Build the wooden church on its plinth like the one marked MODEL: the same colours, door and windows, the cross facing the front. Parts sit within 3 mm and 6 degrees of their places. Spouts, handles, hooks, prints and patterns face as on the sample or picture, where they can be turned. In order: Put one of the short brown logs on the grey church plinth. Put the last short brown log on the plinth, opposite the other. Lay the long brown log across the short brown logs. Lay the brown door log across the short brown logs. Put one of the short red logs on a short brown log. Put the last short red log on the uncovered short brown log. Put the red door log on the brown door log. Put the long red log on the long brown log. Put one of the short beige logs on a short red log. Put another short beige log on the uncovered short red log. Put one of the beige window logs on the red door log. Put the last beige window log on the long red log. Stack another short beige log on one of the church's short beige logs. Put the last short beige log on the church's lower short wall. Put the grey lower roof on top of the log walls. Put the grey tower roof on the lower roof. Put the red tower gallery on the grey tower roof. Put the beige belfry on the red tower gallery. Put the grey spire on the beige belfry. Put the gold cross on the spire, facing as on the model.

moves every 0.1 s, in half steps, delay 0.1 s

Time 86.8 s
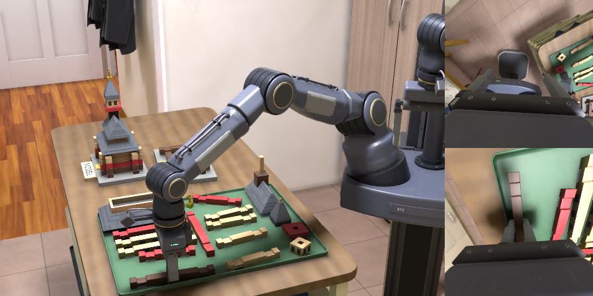C524 R473704533500600500475500597018e528612578 L606630540500600500403500525110e677565574

R501466504
R501438516500506500500
R501422537500512500500
R497424565500520500500
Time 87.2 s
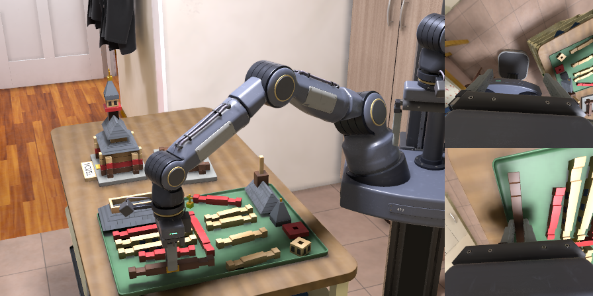C524 R472693536500600500479500598018e530605582 L606631540500600500403500525110e677565574

R495438589500528500500
R493456604500534500500
R494468609500536500500
R494476612501536499500
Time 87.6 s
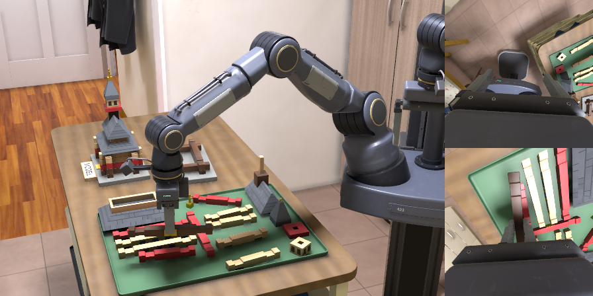C524 R471684556500600499501501600018e533592593 L606630540500600500403500525110e677565574

R491480614500538500500
R493486613500538500500
R493488616500538500500
R494492614501536499500
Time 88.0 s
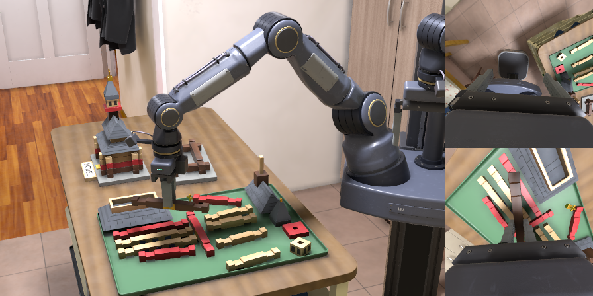C524 R469681579500600499528501596018e535585603 L606630540500600500403500525110e677565574

R493494616501538499500
R493496616500538500500
R491496614500538500500
R494500617501538501500
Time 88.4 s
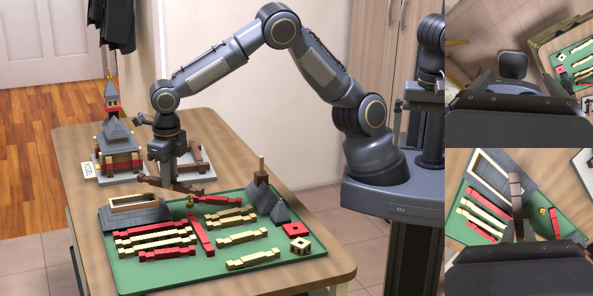C524 R467680603500600500553500585018e535583611 L606630540500600500403500525110e677565574

R493500616501538501500
R493502616500536500500
R491504617500538500500
R493506613500538500500
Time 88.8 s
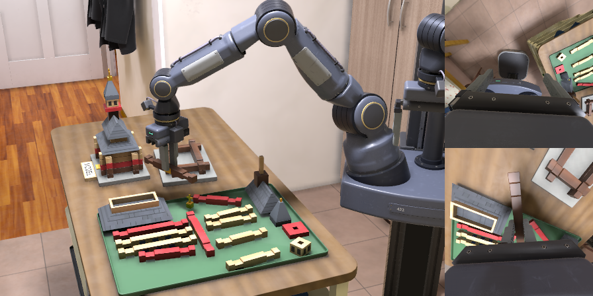C524 R465681627500600500573500568018e533583617 L606630540500600500403500525110e677565574

R493506613500538500500
R493508613501536501500
R494510614501536501500
R494512614500538500500
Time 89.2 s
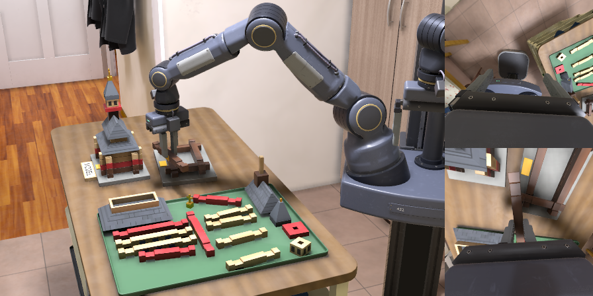C524 R464683650500600500589500546018e528588623 L606630540500600500403500525110e677565574

R493514610500536500500
R493518599500532500500
R497520585501528501500
R499522550501516501500
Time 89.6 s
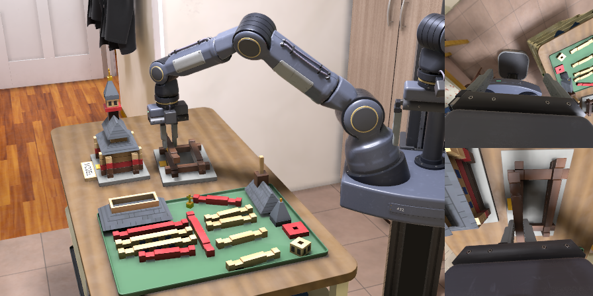C524 R462687669500600500597500526018e523594629 L606630540500600500403500525110e677565574

R502522520
R501514501
hold
hold
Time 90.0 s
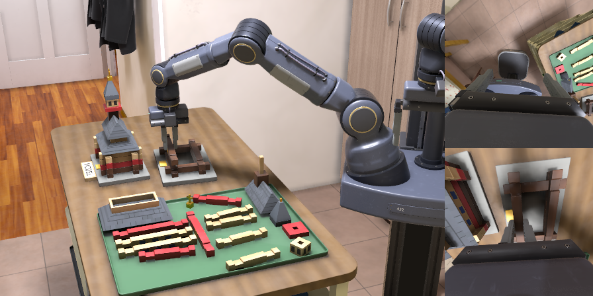C524 R462691673500600500598500521018e520598632 L606630540500600500403500525110e677565574

hold
R499506501
R499516501497500500500
R499524501
R501524501
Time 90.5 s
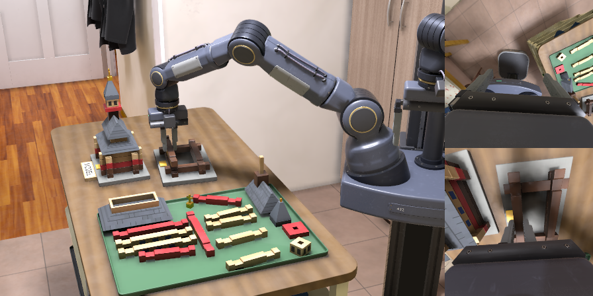C524 R461693673500600499598500521018e519600633 L606630540500600500403500525110e677565574

R501520501
R503514500
hold
hold
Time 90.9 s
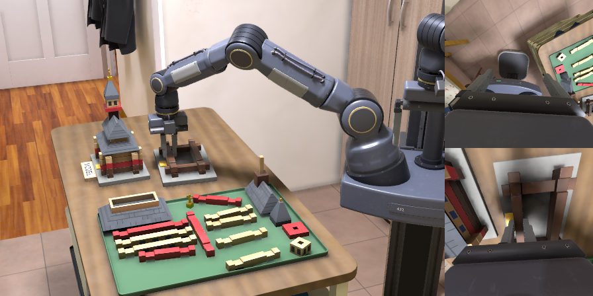C524 R461697673500600500598500521018e518602633 L606630540500600500403500525110e677565574

hold
R503500500500500500510
hold
hold
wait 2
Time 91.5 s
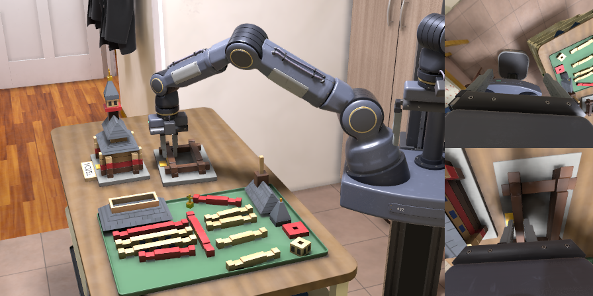C524 R461697673500600500598500521028e518602633 L606631540500600500403500525110e676565574

R501498501
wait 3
R503484500
R506472495500498500500
R515462481500488500500
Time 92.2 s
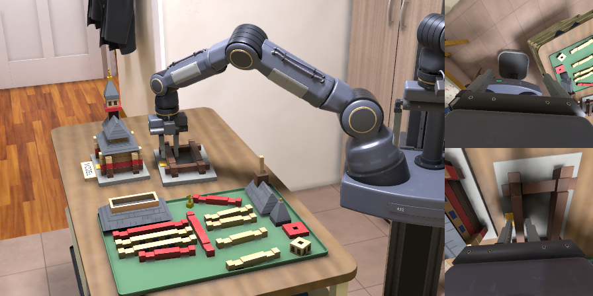C524 R461695673500600500598500521028e519600632 L606630540500600500403500525110e677565574

R527466464500476500500
R537472449500468500500
R543482441500464500500
R545488437500462500500
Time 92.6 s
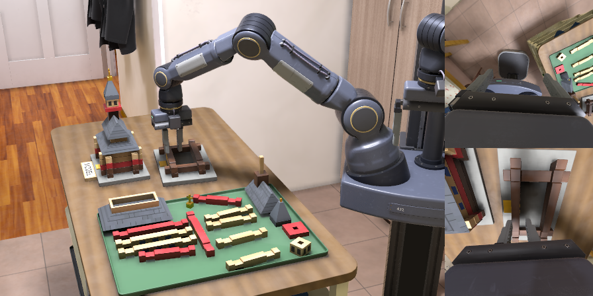C524 R467689665500600500593500538028e526591628 L606630540500600500403500525110e677565574

R544494435500460500500
R544498438500462500500
R545500437499462499500
R545500437499462499500
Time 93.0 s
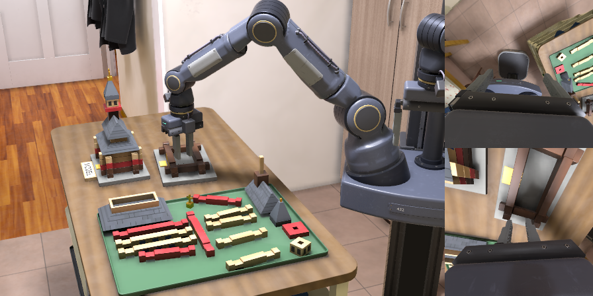C524 R475689651500600500579500562028e534582625 L606631540500600500403500525110e676565574

R544502438500462500500
R544506438500462500500
R544508438500462500500
R544508438500462500500
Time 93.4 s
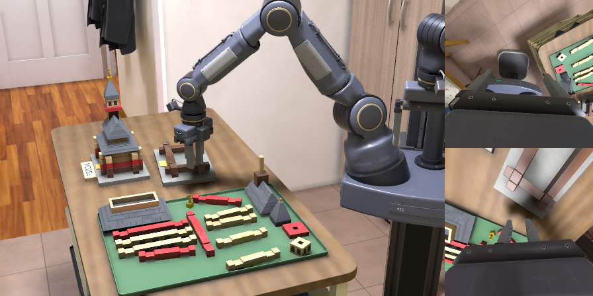C524 R484690638500600500559500581028e540577623 L606630540500600500403500525110e676565574

R544510438500462500500
R544512438500462500500
R543514441499462499500
R539516445499466499500
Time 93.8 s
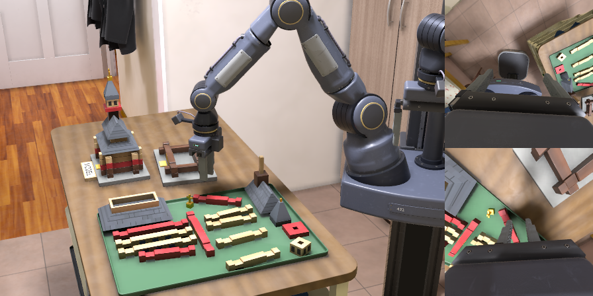C524 R492692625500600500534500594028e544574622 L606630540500600500403500525110e676565574

R531520457500474500500
R519524474500484500500
R509524492
R503516500
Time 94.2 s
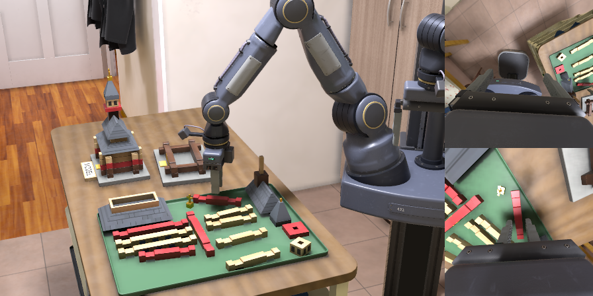C524 R497697617500600500519500598028e543575620 L606631540500600500403500525110e676565574

hold
hold
hold
R503506503
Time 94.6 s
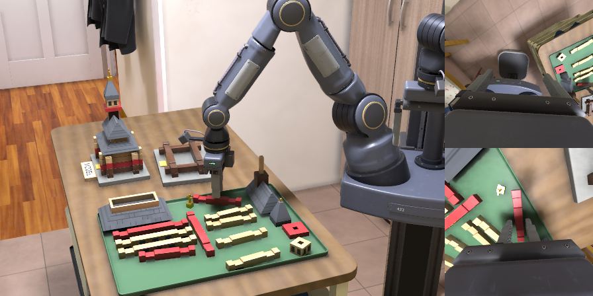C524 R497699617500600500519500598028e542576620 L606630540500600500403500525110e676565574

R503516503499498501500
R503526503
R501530501
R501526501
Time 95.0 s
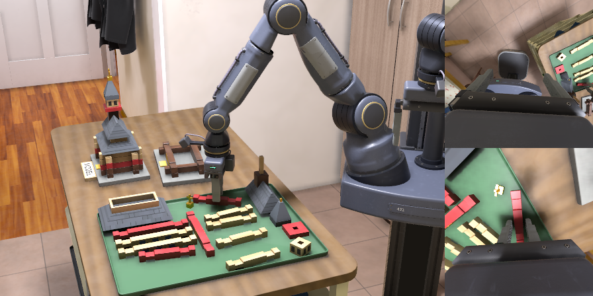C524 R497704617500600500518500598028e539578619 L606630540500600500403500525110e676565574

R501516501
R503506500
hold
hold
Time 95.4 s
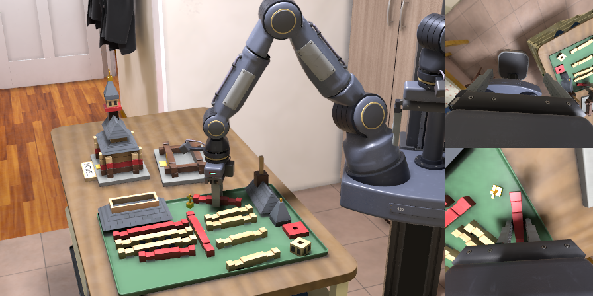C524 R497706617500600500518500598028e537580618 L606630540500600500403500525110e676565574

R501498501500500500480
hold
hold
hold
hold
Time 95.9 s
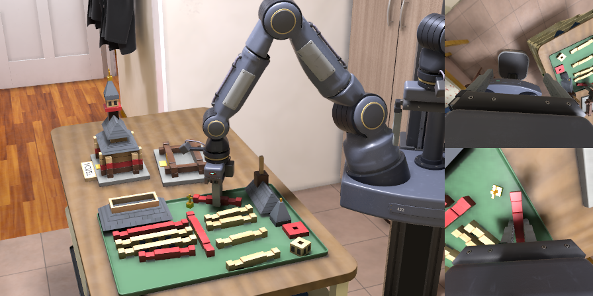C524 R497706617500600500518500598018e537580618 L606630540500600500403500525110e676565574

hold
R504482502500500500491
R501466504
R494446517500496500500
R485434533500492500500
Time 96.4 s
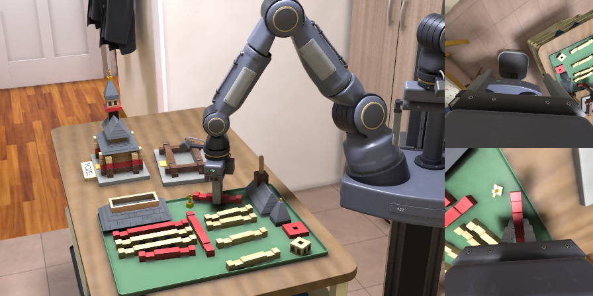C524 R497702618500600500518500598018e541577620 L606631540500600500403500525110e676565574

R469436561500484500500
R457446583500478500500
R451462594500474500500
R448470597500472500500
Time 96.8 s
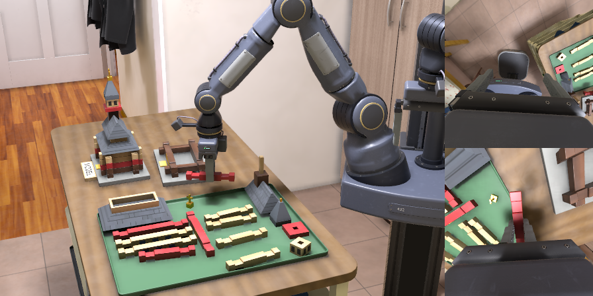C524 R490690631500600500506500600018e543575626 L606630540500600500403500525110e676565574

R448478600500472500500
R448484600501472501500
R454496589501476501500
R463508572501480501500
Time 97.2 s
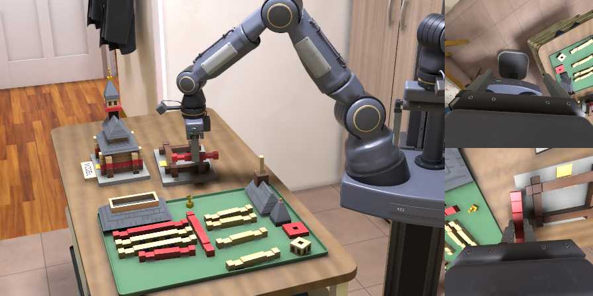C524 R480686648500600500488501599018e538579629 L606630540500600500403500525110e676565574

R479518542501488501500
R494522517
R501514501
hold
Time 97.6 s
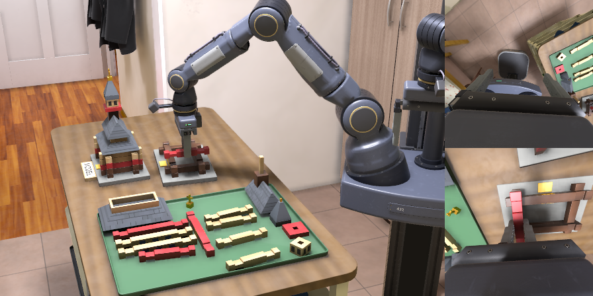C524 R475690658500600500479500598018e532584632 L606630540500600500403500525110e677565574

hold
R503510500
R501522501
R501526501
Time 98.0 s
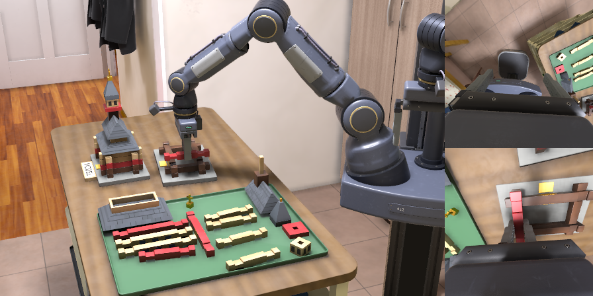C524 R475693658500600500479500598018e531585632 L606630540500600500403500525110e677565574

R501522501
R503518500
R503512500
hold
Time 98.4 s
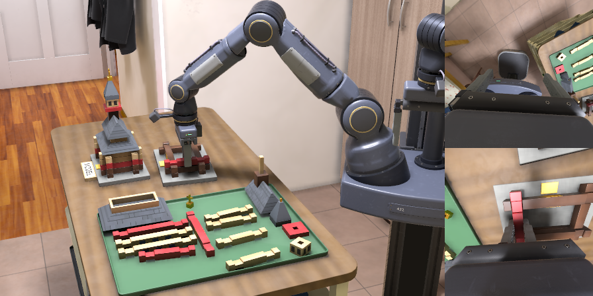C524 R475697658500600500479500598018e529587632 L606630540500600500403500525110e676565574

hold
R501502501499500499510
hold
hold
R504502502500500500500
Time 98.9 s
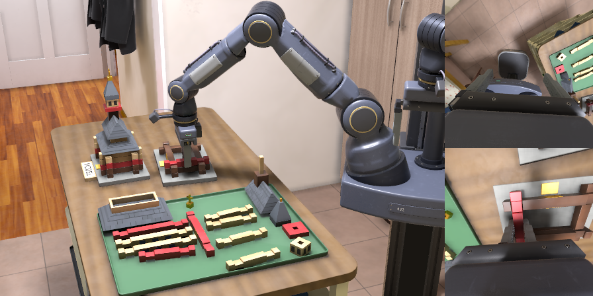C524 R475697658500600500479500598018e529588632 L606630540500600500403500525110e676565574

hold
R503498500
hold
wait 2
R501484501
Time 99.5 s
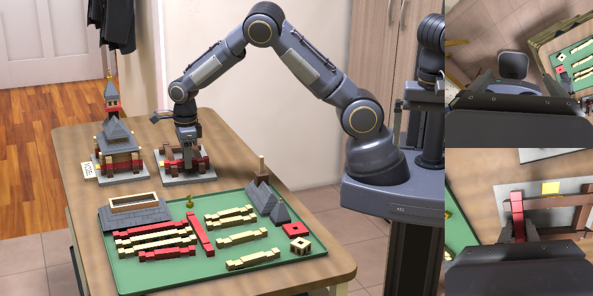C524 R475697658500600500479500598028e529588632 L606630540500600500403500525110e676565574

R501468499
R502450485
R503442465500500500504
R501450434
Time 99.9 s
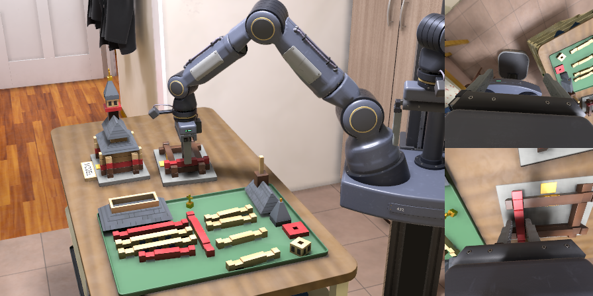C524 R475690656500600500479500598028e533583631 L606630540500600500403500525110e677565574

R498464407
R497480394
R497488388500502500494
R499496390
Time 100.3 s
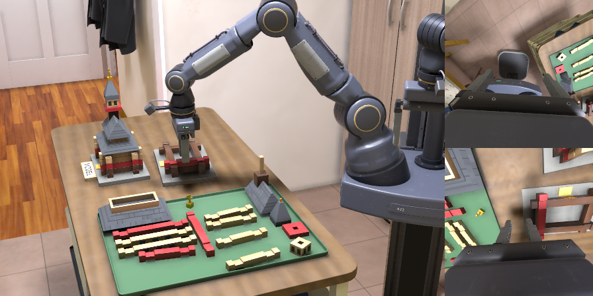C524 R474684640500600500479500598032e537580626 L606630540500600500403500525110e676565574

R497500388
R499504390
R499506390
R499508390e489514467
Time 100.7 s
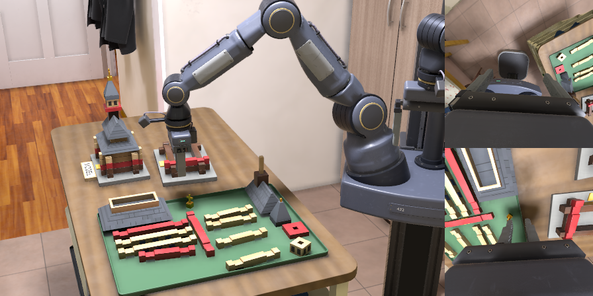C524 R473684617501600500480500598026e537580619 L606631540500600500403500525110e676565574

R497510391499502501500
R499512390
R499514390
R499516392
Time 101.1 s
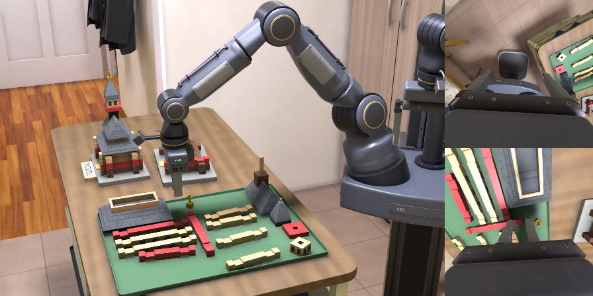C524 R472687591500600500481500598026e534584609 L606630540500600500403500525110e677565574

R497518391
R497522391
R499524395
R499524408500502500500
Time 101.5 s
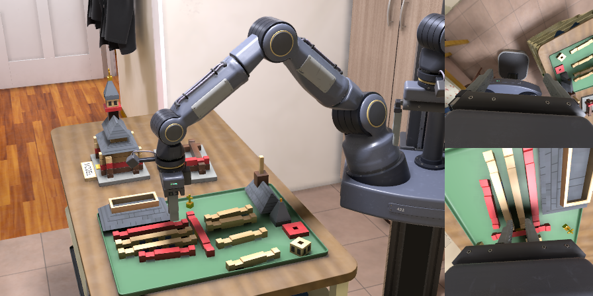C524 R471692568500600500481500598026e530593597 L606630540500600500403500525110e677565574

R500524429
R500524462
R502524487
R501514501
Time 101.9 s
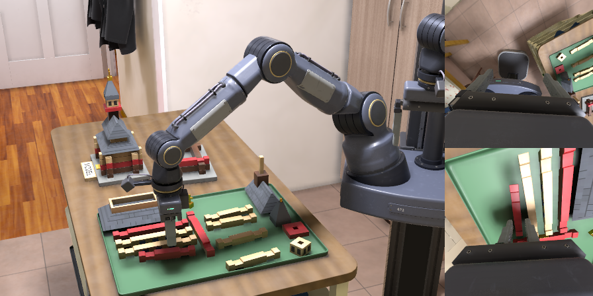C524 R471697556501600500482500598026e529599590 L606631540500600500403500525110e677565574

hold
hold
R503508500
R503520500499498501500
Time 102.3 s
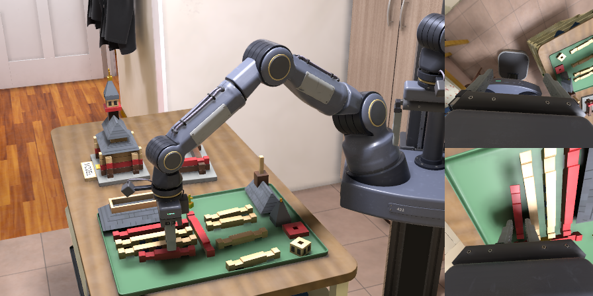C524 R471699556500600500482500598026e528600590 L606630540500600500403500525110e677565574

R501530501
R501530501
R503524500
R503516500
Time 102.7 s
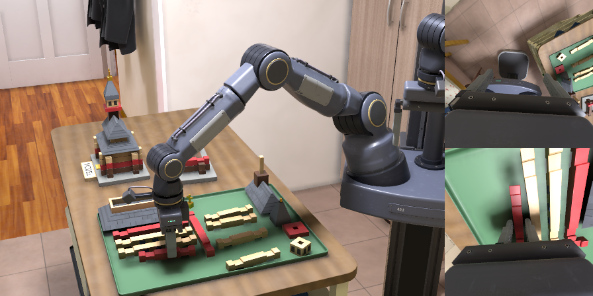C524 R470704556500600500481500598026e527602589 L606630540500600500403500525110e677565574

hold
R501500501
R501500501500500500482
hold
hold
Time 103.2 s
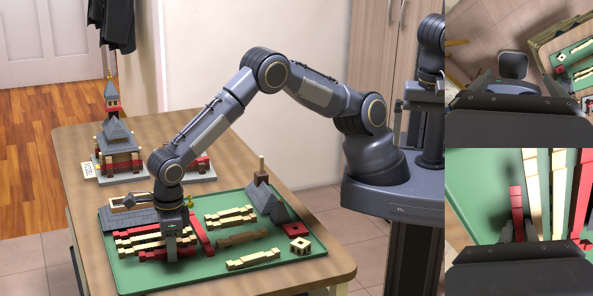C524 R471706555500600500481500598026e526603589 L606630540500600500403500525110e677565574

hold
hold
hold
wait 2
R503486500
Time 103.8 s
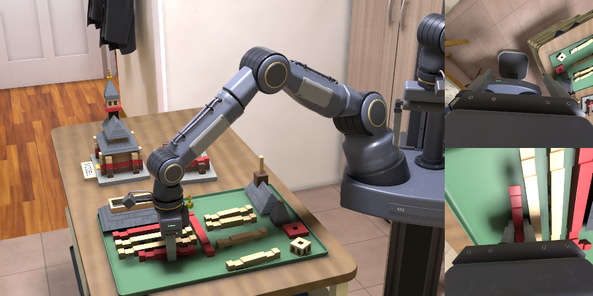C524 R470706556500600500481500598018e526603589 L606630540500600500403500525110e676565574

R504468502
R502440514
R502422531
R502424561
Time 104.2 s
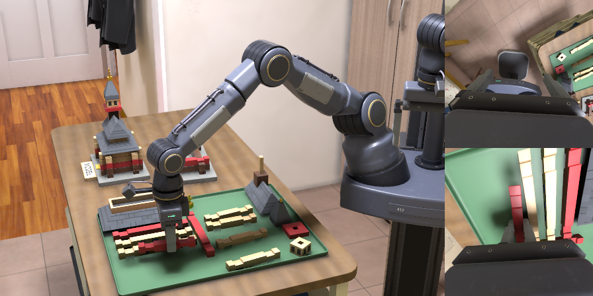C524 R470699557500600499481500598018e528600591 L606631540500600500403500525110e677565574

R501436586
R502454602
R501464610
R503474609
